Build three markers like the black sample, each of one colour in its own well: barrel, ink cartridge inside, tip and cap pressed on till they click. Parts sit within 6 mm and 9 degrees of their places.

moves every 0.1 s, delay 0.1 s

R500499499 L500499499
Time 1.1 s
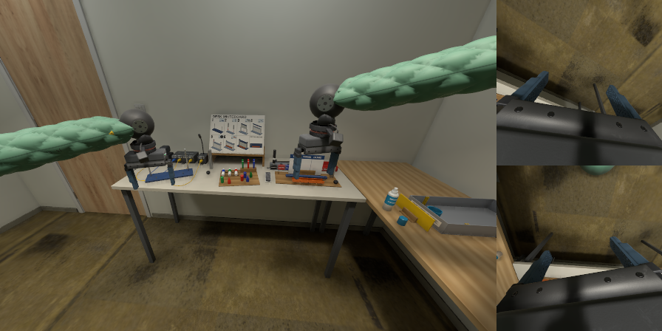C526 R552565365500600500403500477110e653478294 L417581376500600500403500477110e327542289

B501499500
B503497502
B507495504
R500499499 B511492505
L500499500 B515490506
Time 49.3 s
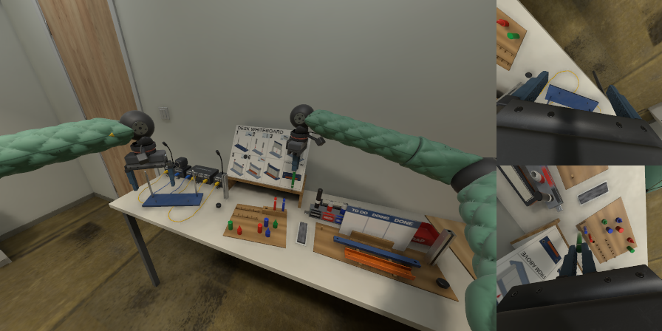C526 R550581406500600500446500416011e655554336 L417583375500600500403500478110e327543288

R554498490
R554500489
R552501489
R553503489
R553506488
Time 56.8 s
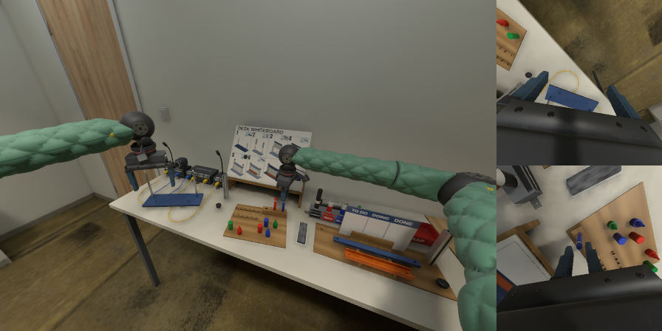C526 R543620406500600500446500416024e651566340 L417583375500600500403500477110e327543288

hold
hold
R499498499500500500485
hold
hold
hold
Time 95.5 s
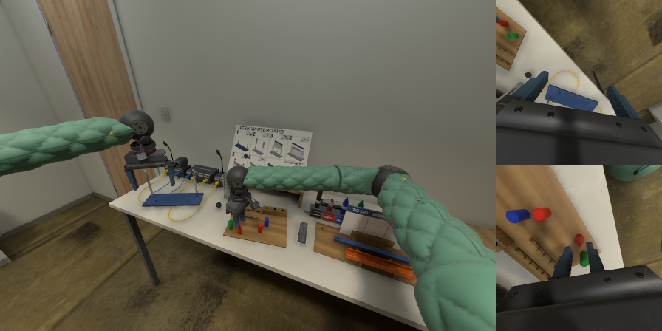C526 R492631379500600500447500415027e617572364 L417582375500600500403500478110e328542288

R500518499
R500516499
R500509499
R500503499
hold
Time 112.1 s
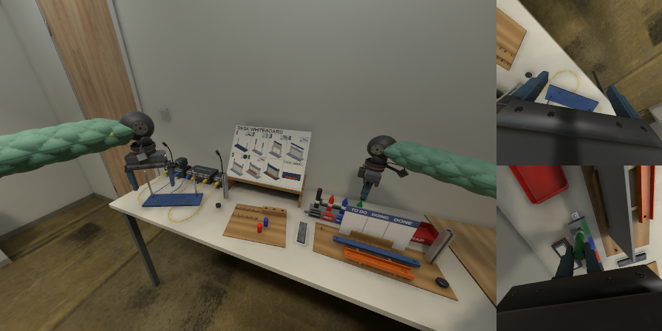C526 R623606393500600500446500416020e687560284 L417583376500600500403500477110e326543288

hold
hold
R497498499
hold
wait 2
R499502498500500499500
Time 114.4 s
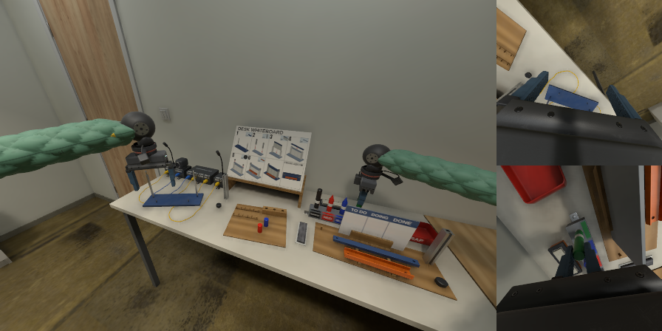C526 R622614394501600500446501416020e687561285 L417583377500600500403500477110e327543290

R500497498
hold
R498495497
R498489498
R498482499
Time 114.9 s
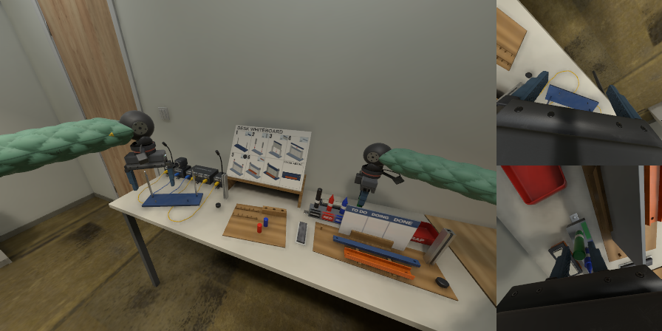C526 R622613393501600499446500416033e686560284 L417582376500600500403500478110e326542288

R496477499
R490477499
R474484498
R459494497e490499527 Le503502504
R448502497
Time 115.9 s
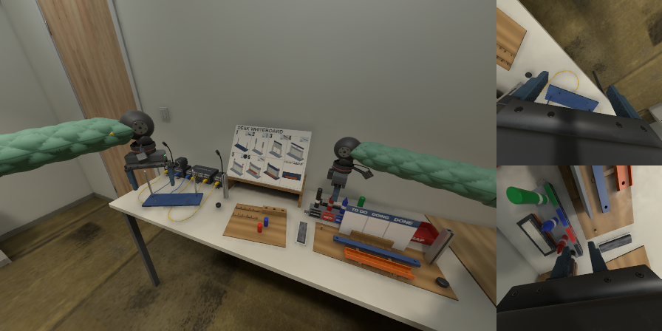C526 R592607392501600499446500416033e679560304 L417582376500600500403500477110e327542288

R445511496501500501500
R446510497e475504539
R445511497e470504542
R445511497e467505543
R446512497
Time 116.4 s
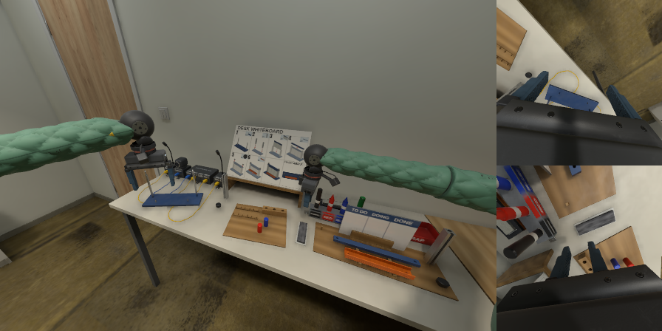C526 R560615391501600500446500416033e667563323 L417582375500600500403500478110e327542288

R445512497
R447512497
R448514496
R452516497e463509533
R460518497
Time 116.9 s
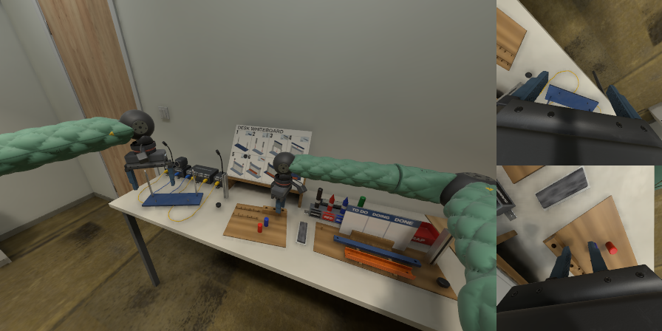C526 R532622390501600500446500416033e649567342 L417582375500600500403500478110e327542288

R473518497
R489516498
R499508499500500501500
hold
hold
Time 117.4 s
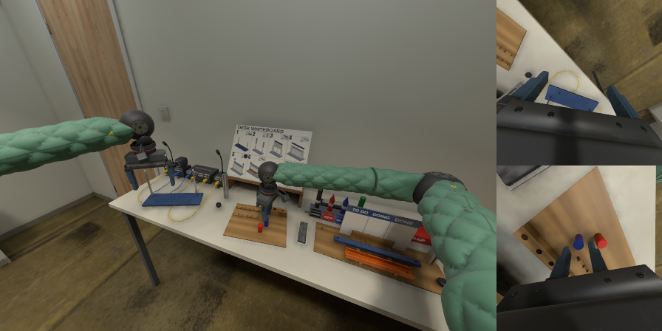C526 R521631389500600500446500416033e641570349 L417582375500600500403500478110e327542287

hold
hold
hold
R500499499
R501499499
hold
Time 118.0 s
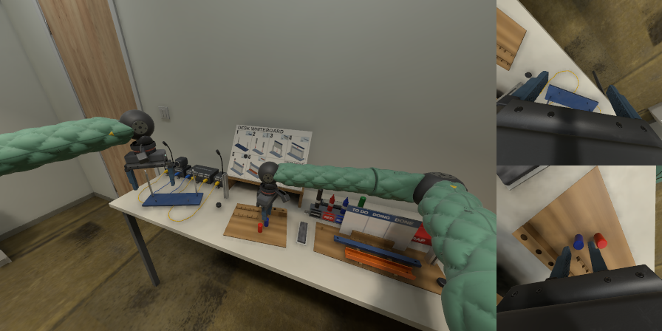C526 R521631389500600500446500416033e641570349 L417582375500600500403500477110e327542288

hold
hold
R500503500
R500508500
R500515499
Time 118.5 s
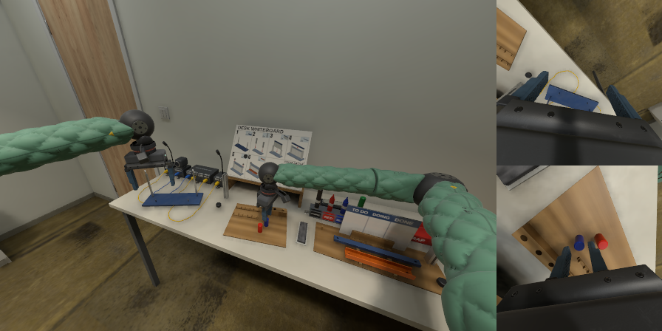C526 R521632389500600500446500416033e641571349 L417582375500600500403500478110e327542288

R500518499
R500515499501500500500
R500510499
R500504499
hold
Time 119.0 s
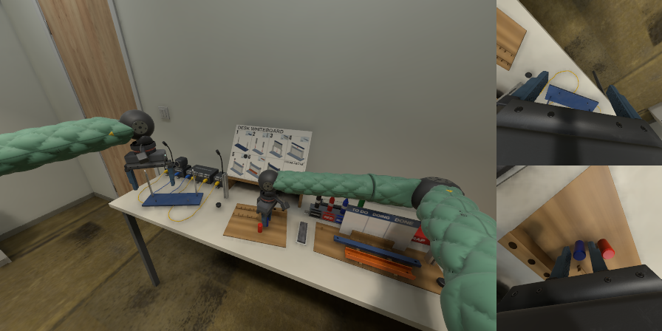C526 R521640389500600500446500416033e641574349 L417582375500600500403500478110e327542288

hold
R499498499500500500467
hold
hold
hold
hold
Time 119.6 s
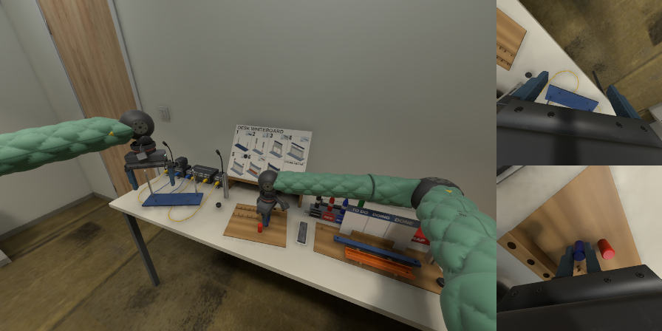C526 R521640389500600500446500416020e640574349 L417582375500600500403500477110e327542288

hold
R502491499
R506482499e501491500
R519474501
R535471502
R547471503
R552474503
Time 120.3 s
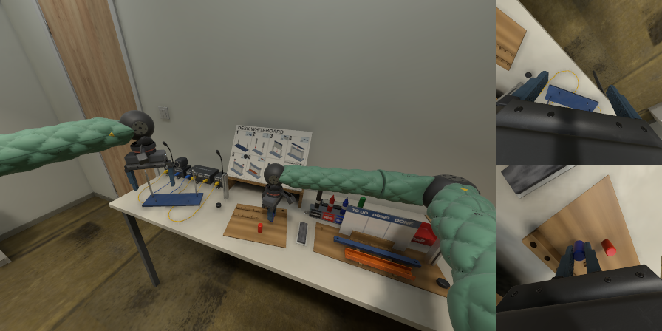C526 R529631390500600500446500416020e647570344 L417583375500600500403500478110e328542287

R552478503
R554479504e529490469
R554479505e527490469
R554479505e525492469
R554480504e521494471
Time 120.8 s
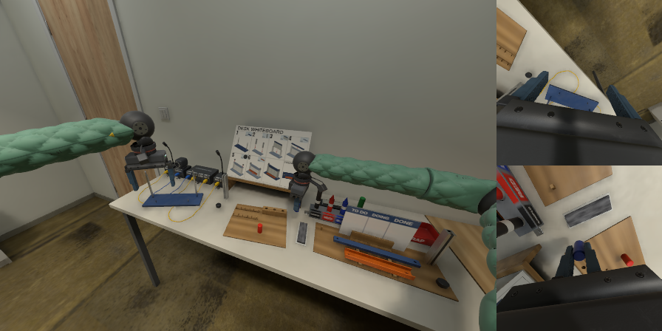C526 R557620392500600500446500416020e665564326 L417583375500600500403500477110e327542288

R554479504
R555480505
R554481505
R553481505
R554482506
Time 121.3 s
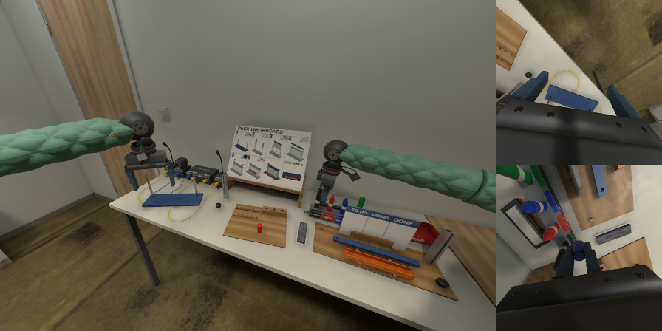C526 R585610395499600500446500416020e677561307 L417582375500600500403500477110e327542288

R550485505
R542490504
R527498502
R511505501
R502505500
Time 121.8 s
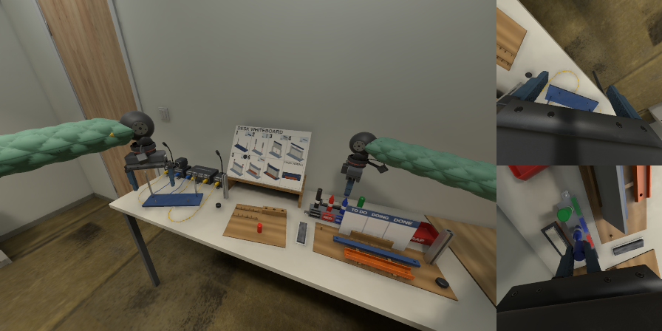C526 R608604398499600500446500416020e682560295 L417582376500600500403500477110e326542288

hold
hold
hold
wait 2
R498497499
hold
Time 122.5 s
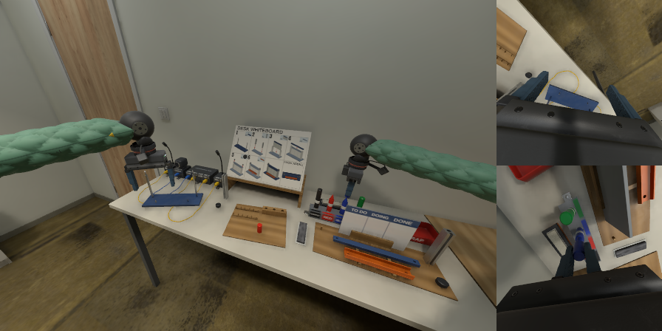C526 R609606398500600500446500416020e682561295 L417583376500600500403500477110e326542288

hold
hold
R500503498
R500508498
R500512498
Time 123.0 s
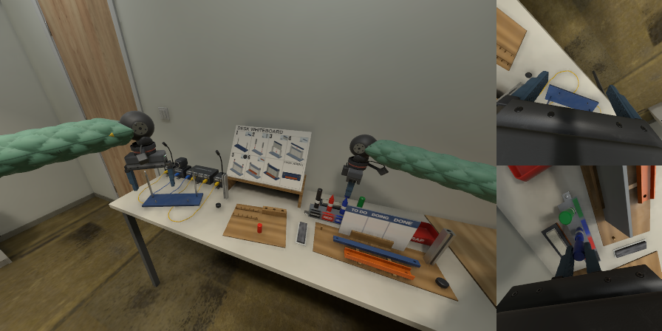C526 R609608398500600500446500416020e683561295 L417583376500600500403500477110e327542288

R499513499
R499513498
R499511498
R499509499
R499510499
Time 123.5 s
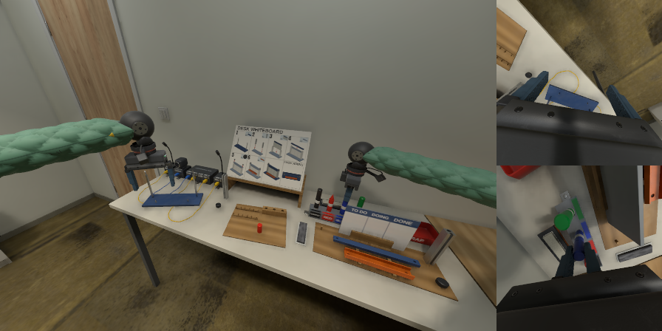C526 R609614398500600500446500416020e683562294 L417583376500600500403500478110e327542288

R500513499
R500516499499500500500
R500516499
hold
hold
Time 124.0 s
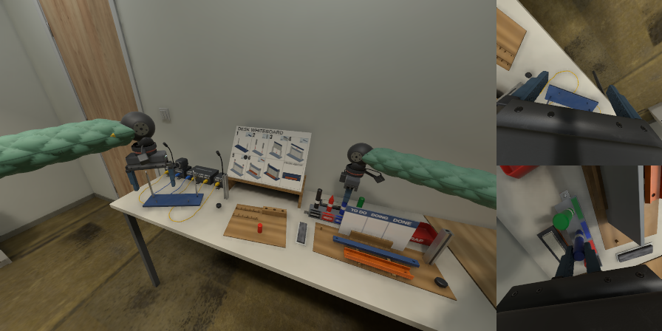C526 R610615399500600501446501416020e683562296 L417583376500600500403500477110e328543290

hold
R501507498
R501500498499500500513
R501498498
R500498498
hold
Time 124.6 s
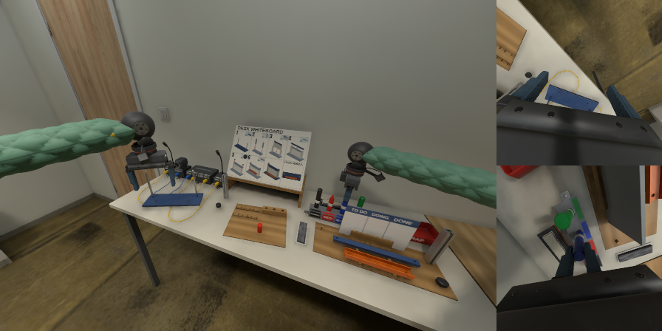C526 R609614398500600500446499416020e683562295 L417583376500600500403500478110e327542289

hold
hold
hold
hold
R499497499
R499490499
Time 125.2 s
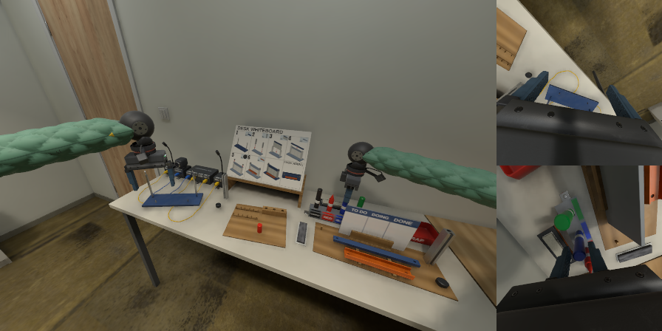C526 R609614398500600500446500416033e683562295 L417582376500600500403500478110e327542288

R499483499
R496477498e497495508 Le503503505
R491476497
R477482495
R462493492
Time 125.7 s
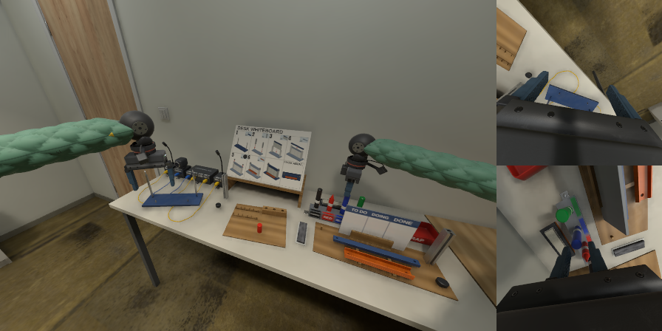C526 R607605398500600500446500416033e682560296 L417582376500600500403500477110e326543288

R452501490
R447506490
R448508489
R447509489e481502534
R448510489e479501535
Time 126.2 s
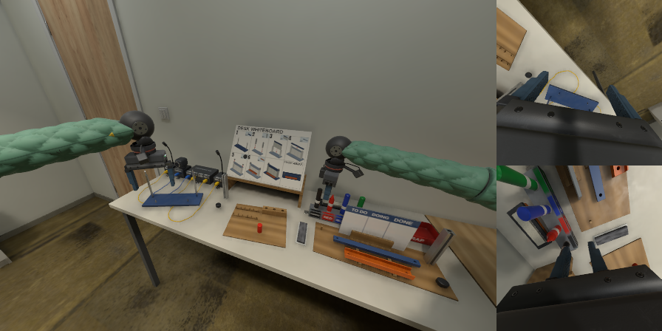C526 R581608393500600500446500416033e676561308 L417583376500600500403500477110e327543288

R448510489
R447511489
R448510490
R448511490e470505538
R449511489
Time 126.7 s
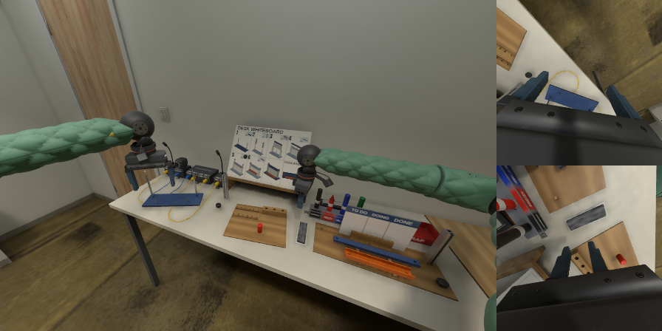C526 R554614388500600500446500416033e665563325 L417583375500600500403500477110e327542288

R448511489
R448511489
R448514489
R449515490e459509535
R453517491
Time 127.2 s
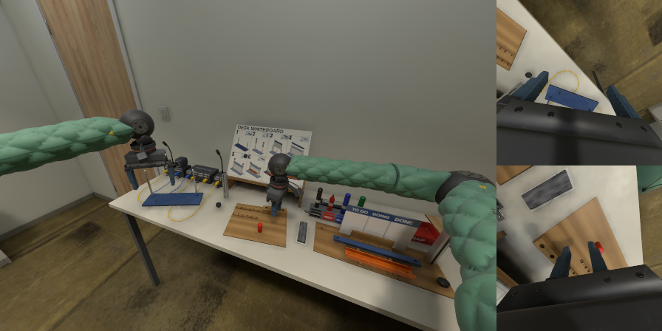C526 R527621383500600500446500416033e649566343 L417582375500600500403500478110e327542288

R463519492
R476519493
R490515497
R499508499
hold
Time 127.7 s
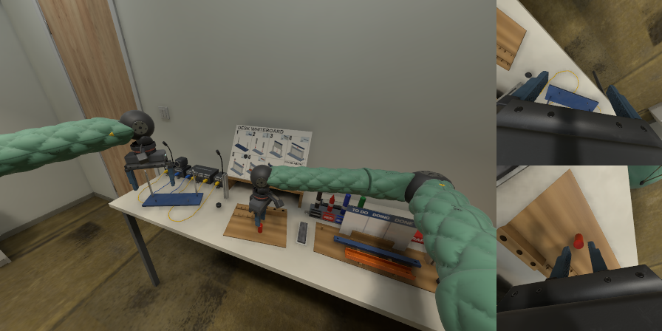C526 R513631380500600500446500416033e636571352 L417582375500600500403500478110e328542288

hold
hold
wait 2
R501499499
hold
hold
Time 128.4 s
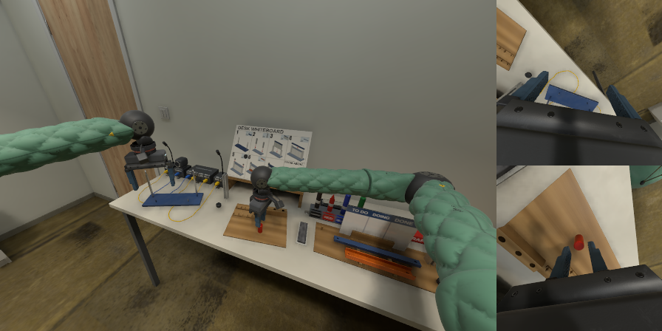C526 R514631381500600500446500416033e636571352 L417582375500600500403500478110e327542288

hold
R500503499
R500508499
R500514500
R500517500501500500500
R500515499
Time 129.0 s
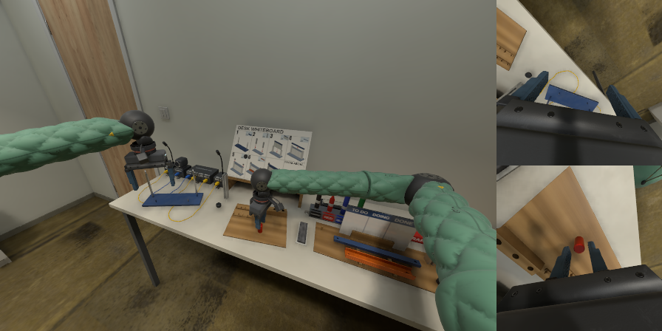C526 R514634381500600500446500416033e636573352 L417582375500600500403500478110e327542288

R500510499
R500504499
Re498499502
hold
R500498499500500500467
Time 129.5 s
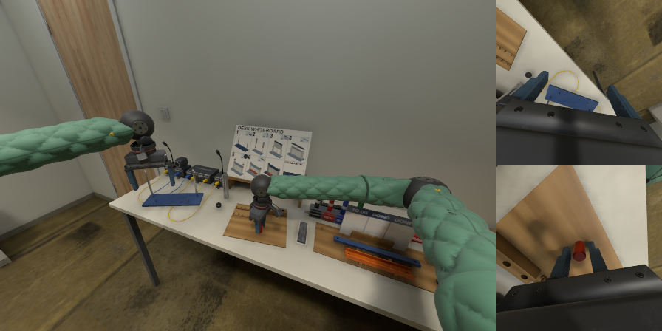C526 R514640381500600500446500416033e636575352 L417582375500600500403500478110e327542288

hold
hold
hold
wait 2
R501490499
R505481500
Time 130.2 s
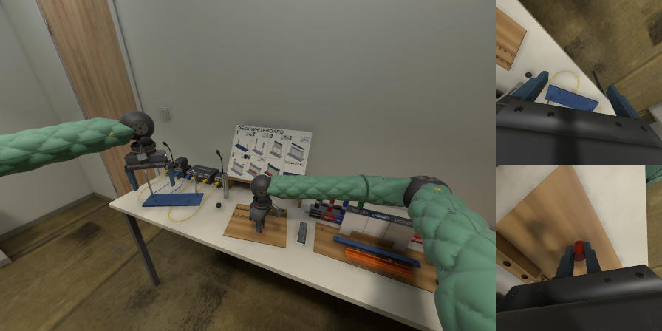C526 R514640381500600500446500416020e636575352 L417583375500600500403500477110e327542288

R517471503
R530465506
R541464509
R546467510
R549471511e530486474
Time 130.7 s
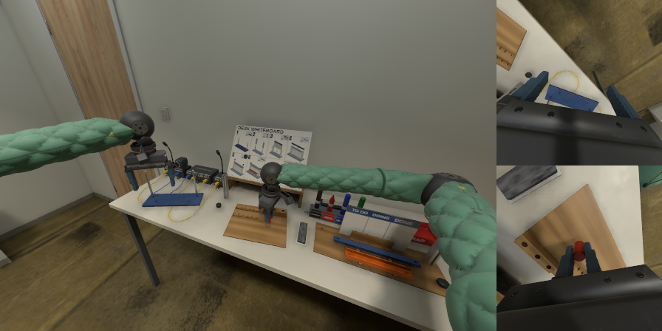C526 R525626383500600500446500416020e646569345 L417583375500600500403500478110e327542288

R548474512e528488474
R550476513e525492474
R551477512e525492473
R550479512
R550479513
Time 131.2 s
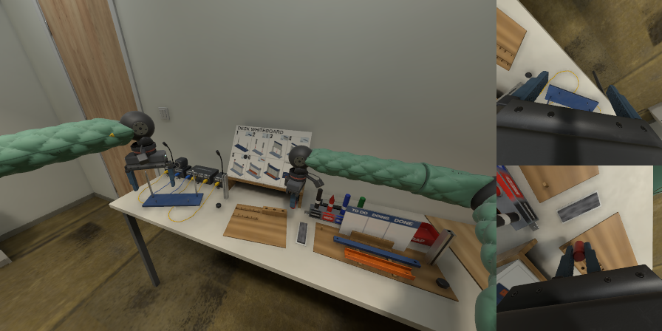C526 R551613390500600500446500416020e662562329 L417582375500600500403500477110e327542288

R552481514
R552484513
R552486514
R552488514e512497481
R548493514e508498484
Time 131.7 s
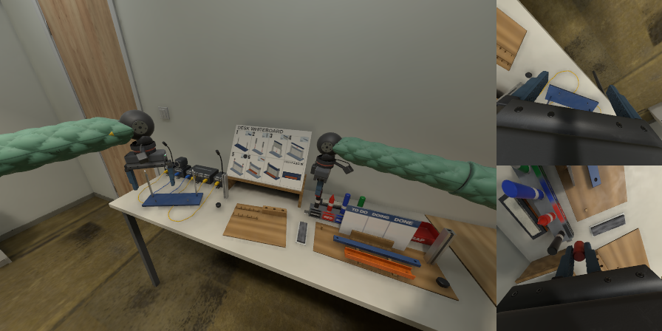C526 R576605397499600500446500416020e673560313 L417582375500600500403500477110e327542288

R541498512e507500488
R526506507e503503495
R511508503e500502501
R502506500
R500501499
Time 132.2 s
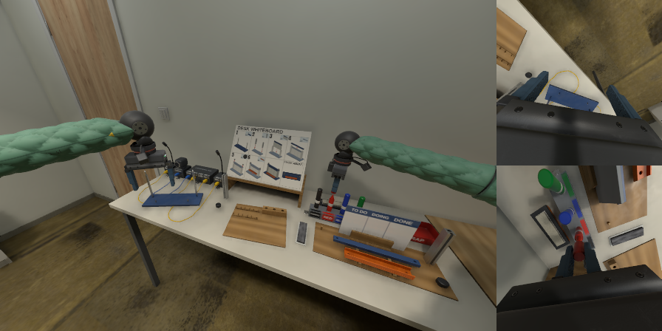C526 R596605403500600500446500416020e677560306 L417582375500600500403500477110e326542288

hold
hold
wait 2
R498498499
hold
hold
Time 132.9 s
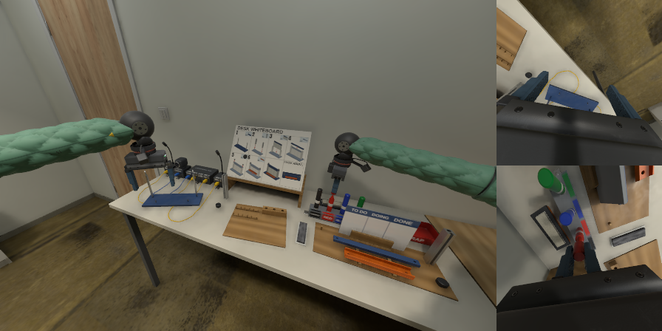C526 R596606403500600500446500416020e677560306 L417582375500600500403500478110e327543288

hold
R499503498
R499508498500500499500
R500512499
R499512499
R499512499
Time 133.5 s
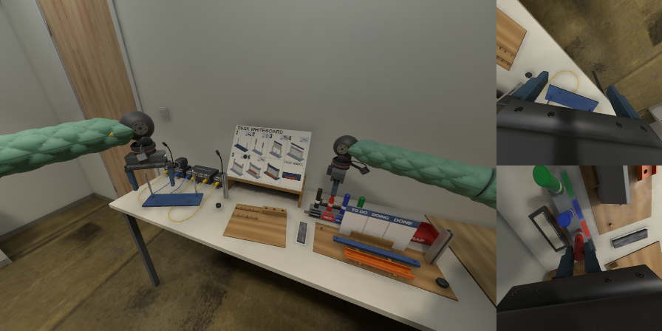C526 R596610403501600500446500416020e677561306 L417582375500600500403500477110e327543288

R499510498
R500510498
R500509499
R500512499499500500500
R500515499
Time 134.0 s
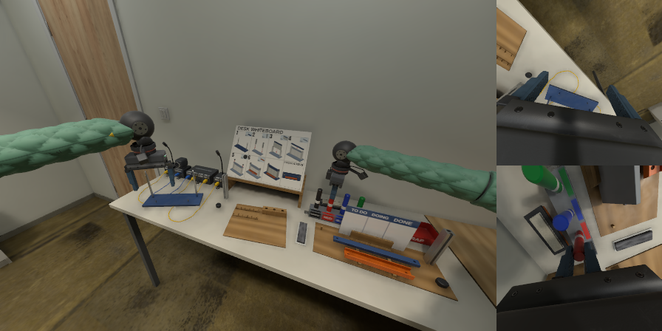C526 R596614403500600501446501416020e678562306 L417582376500600500403500477110e327543288

hold
R500516499
hold
hold
R500507498
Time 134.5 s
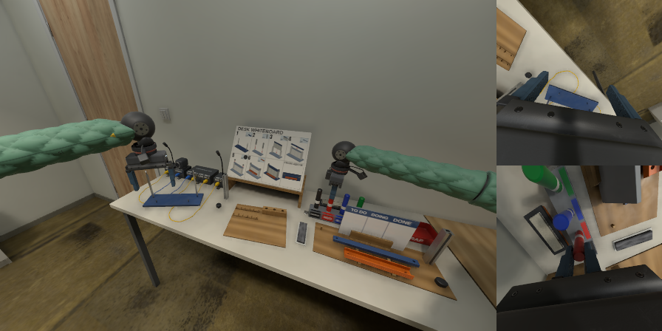C526 R597614404500600500446500416020e678562307 L417583377500600500403500477110e327543290

R500499498499500500513
R500498498
hold
hold
R499493497
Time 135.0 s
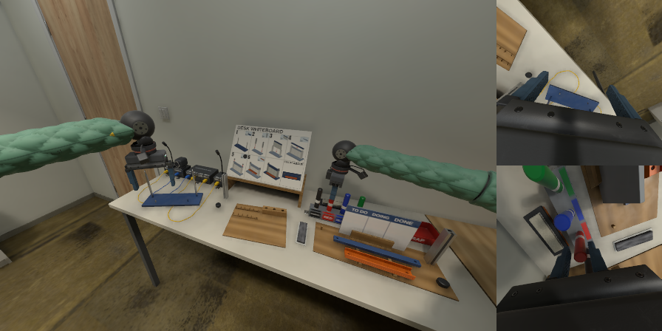C526 R596614403500600499446499416033e677562306 L417582375500600500403500478110e327542288

R499488498
R499481499
R497468495
R495457488501500500507e498490503 Le503502505
R490455475
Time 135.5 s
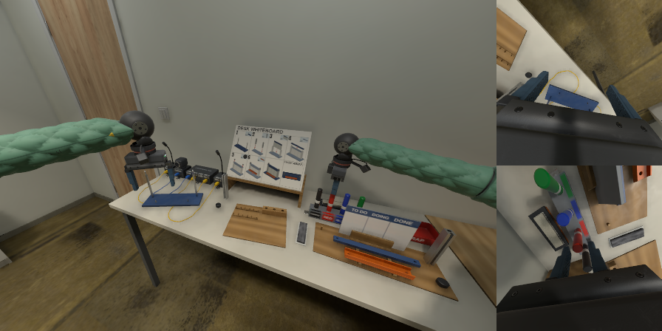C526 R596604402500600499446500416033e677561306 L417583375500600500403500478110e327542288

R484459464
R482466458
R483472459
R486478468
R490485480
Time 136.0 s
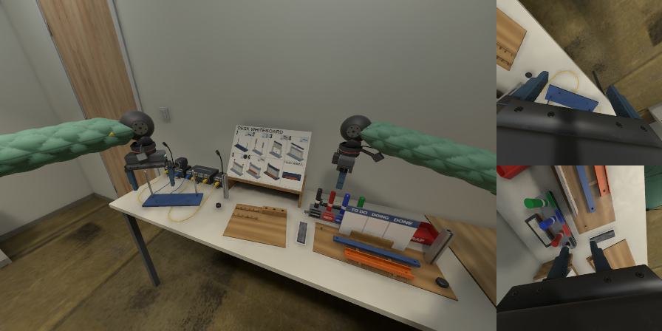C526 R588586384500600501446501416040e680557301 L417582376500600500403500477110e327542288

R495492489
hold
hold
hold
hold
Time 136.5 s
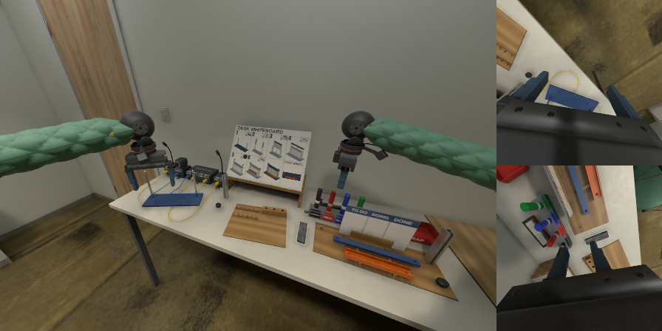C526 R586584380500600500446500416040e680556300 L417582376500600500403500478110e327542288

hold
hold
hold
hold
hold
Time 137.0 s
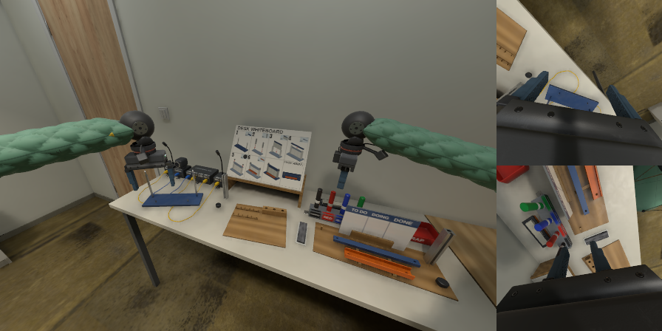C526 R586584380500600500446500416040e680556300 L417582376500600500403500478110e327542288

done
